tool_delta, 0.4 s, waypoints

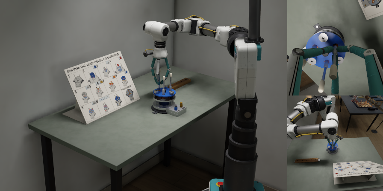R 90 897 2243, 0 100 0, 22 0 98, 8, tips 0 -11 199, 9 5 199, -9 6 199. Base. Camera 1043, 0 40 92, 100 -1 0

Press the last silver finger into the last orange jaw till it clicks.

R499501508500500500492t500505498i494497498m507496497
